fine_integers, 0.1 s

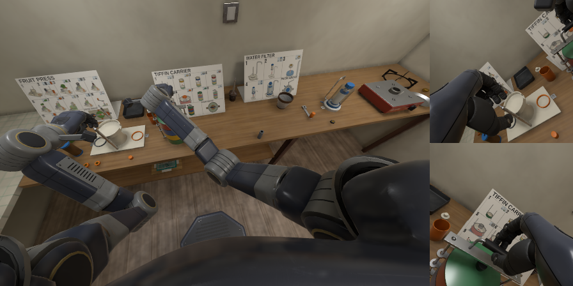R 663 110 278, 32 -1 -95, 95 1 32, 9, tips 16 33 124, 24 57 125, 7 57 125, -10 43 56, -22 42 51. L 502 352 331, 33 10 -94, -94 1 -33, 27, tips 15 -25 124, 21 -68 125, 4 -68 126, -12 -68 122, -27 -71 109. Base. Camera 102 -13 745, 52 -11 -84, -21 -98 0
66310,10999,27812,20353,20437,3301,914,1594,3315,12392,2425,5712,12543,657,5745,12524,-994,4344,5568,-2180,4186,5084,50167,35200,33077,-19982,19909,-2322,2737,1538,-2536,12431,2112,-6788,12524,440,-6758,12558,-1202,-6800,12161,-2720,-7053,10941,0,0,0

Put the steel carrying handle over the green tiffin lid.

66210,11051,27223,20230,20525,3187,0,1841,5210,11697,2193,4656,12151,584,4776,12112,-1006,4371,5547,-2142,4186,5085,50149,35222,33078,-19980,19911,-2304,2731,1536,-2544,12431,2088,-6858,12583,443,-6753,12561,-1199,-6804,12158,-2723,-7048,10943,3,-9,0
